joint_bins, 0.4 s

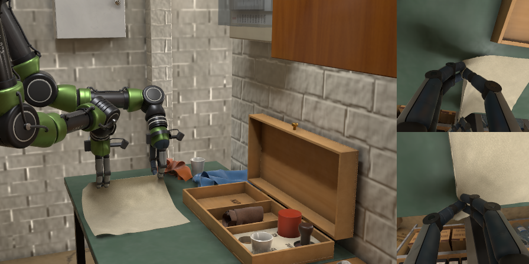R joints -43 2 89 30 -66 126, 373 110 83, 0 -3 -100, 0 -100 3, 0, tips 0 -5 145, 12 4 147, -12 4 147. L joints -4 15 72 38 -85 93, 559 125 85, 0 3 -100, 3 -100 -3, 0, tips 0 4 146, 12 -4 147, -12 -4 147. Torso joints 773. Base. Camera 109 -1396 586, 35 91 -23, 93 -36 0

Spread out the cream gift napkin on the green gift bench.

128 128 136 125 120 133 1 128 128 128 128 128 128 128 128 128 134 128 133 143 120 127 0 128 128 128 128 128 128 128 128 128 128 128 128 128
